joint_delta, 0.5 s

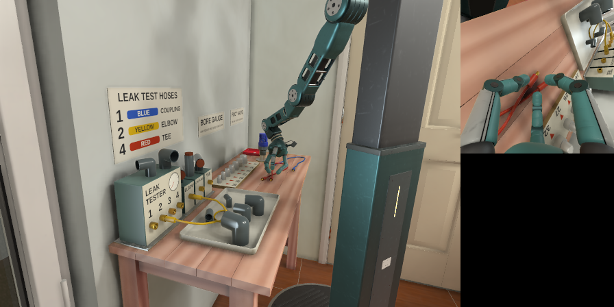R joints 3 27 37 -8 -102 -84, 350 50 847, -44 55 -71, 46 82 36, 31, tips 0 -24 153, 20 12 153, -20 12 153. Torso joints 838. Base. Camera -570 802 1211, 84 -48 -24, -49 -87 1

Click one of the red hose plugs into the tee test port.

R457484504470532498500t500500500i500500500m500500500 B500500500
